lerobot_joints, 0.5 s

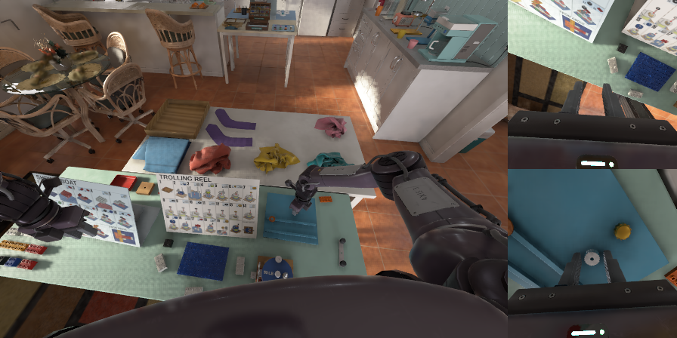R joints 65 31 -122 60 -40 1 -92, 473 -276 26, 0 0 -100, 61 -79 0, 34. L joints 96 90 -104 109 -82 -3 -69, 369 450 322, 0 0 -100, 4 -100 0, 31. Torso joints 929. Base. Camera 130 -9 853, 60 -9 -79, -15 -99 0
{"right_j1.pos": 65.0, "right_j2.pos": 31.2, "right_j3.pos": -122.5, "right_j4.pos": 60.5, "right_j5.pos": -40.1, "right_j6.pos": 0.8, "right_j7.pos": -91.6, "right_grip.pos": 31, "left_j1.pos": 95.7, "left_j2.pos": 89.8, "left_j3.pos": -103.9, "left_j4.pos": 108.5, "left_j5.pos": -81.9, "left_j6.pos": -2.9, "left_j7.pos": -69.0, "left_grip.pos": 28, "t1.pos": 929.4, "forward.pos": 0.0, "left.pos": 0.0, "turn_left.pos": 0.0}

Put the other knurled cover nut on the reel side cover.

{"right_j1.pos": 64.5, "right_j2.pos": 31.1, "right_j3.pos": -122.5, "right_j4.pos": 60.3, "right_j5.pos": -39.5, "right_j6.pos": 0.2, "right_j7.pos": -91.5, "right_grip.pos": 17, "left_j1.pos": 95.7, "left_j2.pos": 89.8, "left_j3.pos": -103.9, "left_j4.pos": 108.5, "left_j5.pos": -81.9, "left_j6.pos": -2.9, "left_j7.pos": -69.0, "left_grip.pos": 28, "t1.pos": 929.4, "forward.pos": -0.1, "left.pos": 0.0, "turn_left.pos": 0.0}
